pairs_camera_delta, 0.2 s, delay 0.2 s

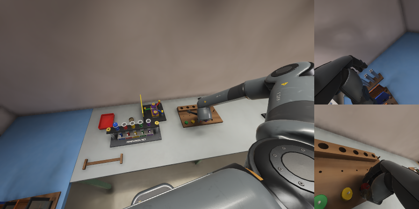R 322 114 810, 3 66 75, 59 -61 52, 16, tips 16 33 123, 25 65 124, 6 67 124, -13 40 62. L -663 226 286, -1 67 74, 100 -5 5, 96, tips 17 13 122, 29 -106 123, 6 -107 125, -18 -107 121. Base. Head -17 48. Camera 720, 0 -67 -74

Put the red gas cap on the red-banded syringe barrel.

R: position x=-37 y=-66 z=-61 rotation rx=+0.1 ry=-1.9 rz=-2.1 grip=-14 thumb thumb_x=+5 thumb_y=+32 thumb_z=-14 index index_x=-1 index_y=-17 index_z=-6 middle middle_x=+0 middle_y=-17 middle_z=-7 ring ring_x=+0 ring_y=+1 ring_z=-5 | L: position x=+0 y=+1 z=-1 | base forward=+0 left=+0 turn_left=+0.0
